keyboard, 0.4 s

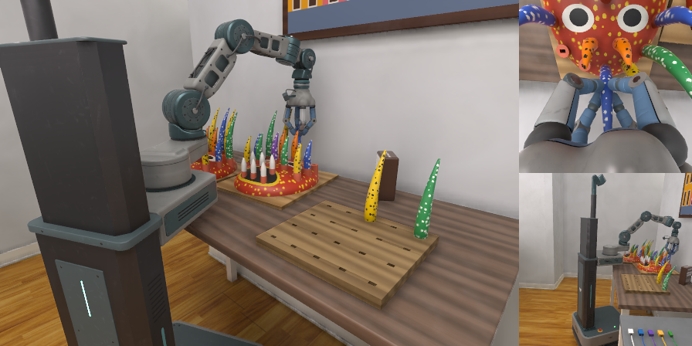R 146 232 1187, -4 100 -2, -8 1 100, 16, tips 0 -16 155, 19 0 156, 0 19 156, -16 0 156. Base. Camera 1203, -1 32 95, 100 3 0

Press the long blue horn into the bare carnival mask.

> d1 r4 w1 z7 thumb 0 -24 12 index 35 0 20 middle 0 35 20 ring -35 0 21
